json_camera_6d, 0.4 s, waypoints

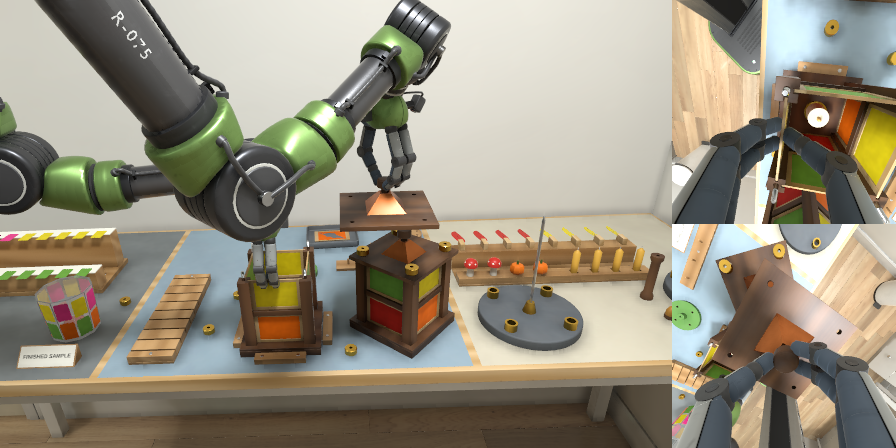R 82 -76 788, 7 92 38, 62 26 -74, 16, tips 0 -17 145, 12 16 146, -12 17 146. L -124 102 884, 3 95 32, -1 -32 95, 0, tips 0 6 145, 12 -9 147, -12 -9 146. Base. Camera 624, -4 -91 -42
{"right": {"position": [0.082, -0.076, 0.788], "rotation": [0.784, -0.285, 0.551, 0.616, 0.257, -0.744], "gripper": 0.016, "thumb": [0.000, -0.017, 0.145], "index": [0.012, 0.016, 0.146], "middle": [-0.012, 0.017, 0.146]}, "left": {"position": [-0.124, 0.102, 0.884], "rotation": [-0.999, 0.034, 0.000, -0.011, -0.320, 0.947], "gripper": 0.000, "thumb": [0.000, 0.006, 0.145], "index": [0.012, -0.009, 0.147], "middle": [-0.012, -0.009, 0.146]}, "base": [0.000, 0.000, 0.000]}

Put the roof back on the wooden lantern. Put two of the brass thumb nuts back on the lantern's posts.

{"right": {"position": [0.082, -0.077, 0.788], "rotation": [0.784, -0.284, 0.552, 0.617, 0.261, -0.743], "gripper": 0.002, "thumb": [0.000, 0.006, 0.134], "index": [0.012, -0.004, 0.137], "middle": [-0.012, -0.002, 0.137]}, "left": {"position": [-0.125, 0.101, 0.884], "rotation": [-1.000, 0.030, -0.002, -0.012, -0.314, 0.949], "gripper": 0.002, "thumb": [0.000, 0.009, 0.145], "index": [0.012, -0.012, 0.147], "middle": [-0.012, -0.012, 0.146]}, "base": [0.000, 0.000, 0.000]}
